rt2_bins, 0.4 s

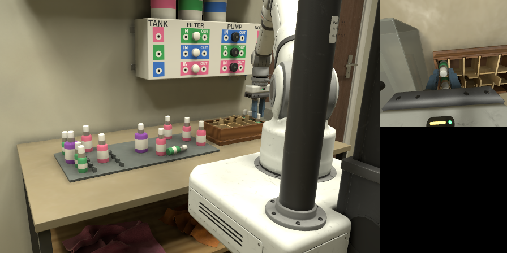R 580 -374 90, -1 -1 -100, 1 100 -1, 25. Base. Camera -368 515 382, 83 -50 -26, -51 -86 2

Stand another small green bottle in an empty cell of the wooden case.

0 128 143 166 128 128 128 182 128 128 128
